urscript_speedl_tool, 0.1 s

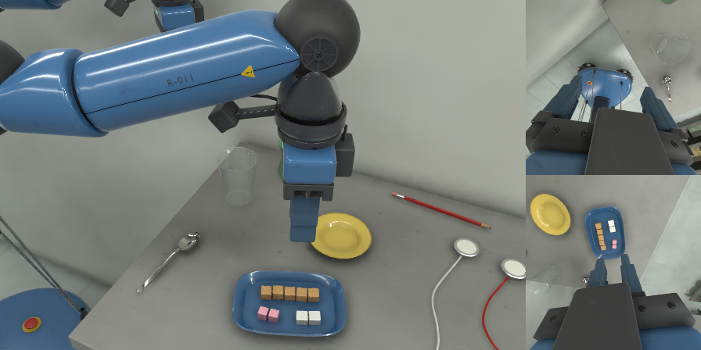R 46 392 403, 0 100 0, -4 0 -100, 25. L -141 380 756, 0 100 0, 34 0 -94, 94. Camera 589, 0 63 78, 100 0 0

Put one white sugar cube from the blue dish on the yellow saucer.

speedl(in_tool([0.004, -0.001, 0.084, 0.00, 0.00, 0.00]), a=5) # right
rq_move(187) # right
speedl(in_tool([0.003, 0.001, 0.084, 0.00, 0.00, 0.00]), a=5) # left
rq_move(0) # left
